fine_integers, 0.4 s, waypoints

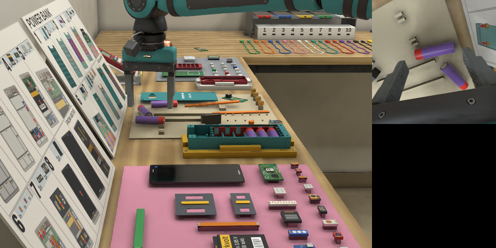R 904 -309 876, 0 1 -100, 100 5 0, 78. Camera 606 818 1208, 18 -93 -31, -98 -19 1
90449,-30950,87597,-21664,-22690,-50,7781

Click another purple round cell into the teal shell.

90467,-30960,84914,-21665,-22704,-53,7781
